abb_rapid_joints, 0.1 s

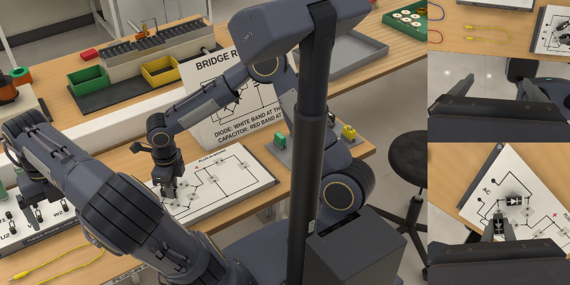R joints -27 55 24 88 -39 62 24, 406 108 81, 0 0 -100, 71 -71 0, 19. L joints 0 -13 -15 101 -23 86 -14, 287 393 290, 0 0 -100, 0 -100 0, 110. Torso joints 529. Base. Camera -459 377 1015, 68 -33 -65, -49 -87 -8
T_ROB_R: MoveAbsJ [-26.9,54.9,23.9,87.6,-38.9,62.0,23.9], vmax, fine, tool0;
T_ROB_R: g_MoveTo 18.9;
T_ROB_L: MoveAbsJ [0.4,-12.9,-14.8,101.3,-22.7,86.1,-14.5], vmax, fine, tool0;
T_ROB_L: g_MoveTo 110.0;
Set_torso [529.5];
Set_base [0.0,0.0,0.0];

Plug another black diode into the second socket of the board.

T_ROB_R: MoveAbsJ [-26.9,55.5,23.6,87.9,-39.3,61.1,24.2], vmax, fine, tool0;
T_ROB_R: g_MoveTo 0.3;
Set_base [0.1,0.1,0.0];
